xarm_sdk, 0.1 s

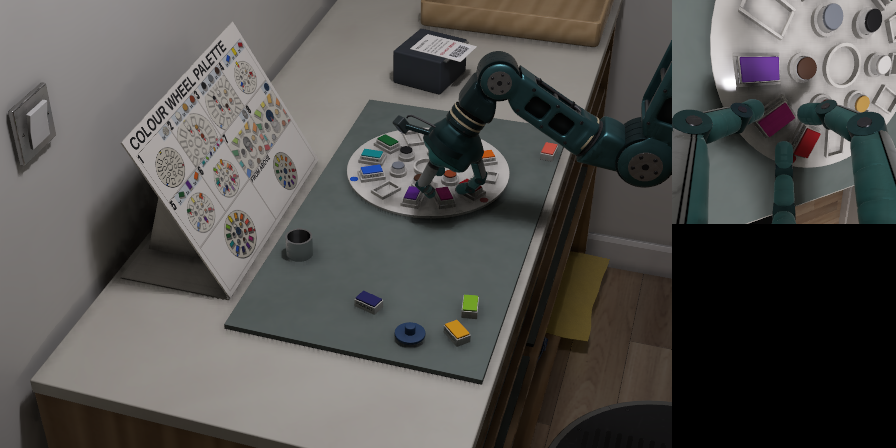R 480 28 58, 22 -34 -91, -50 -84 19, 40, tips 0 -30 153, 20 12 151, -27 16 152. Base. Camera 103 1583 1121, 28 -76 -58, -94 -33 -3
arm.set_servo_cartesian([480.4, 27.7, 58.4, 168.0, -20.7, -26.3])
arm.set_gripper_position(227)
arm.move_thumb(0.0, -29.6, 152.6)
arm.move_index(20.0, 11.5, 150.8)
arm.move_middle(-27.3, 15.8, 152.3)
base.move(0.0, 0.0, 0.0)

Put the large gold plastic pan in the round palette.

arm.set_servo_cartesian([470.1, 66.9, 64.2, 168.3, -19.7, -23.4])
arm.set_gripper_position(243)
arm.move_thumb(0.0, -30.0, 152.6)
arm.move_index(25.0, 14.5, 151.8)
arm.move_middle(-25.3, 14.8, 152.3)
base.move(0.1, 0.0, 0.0)
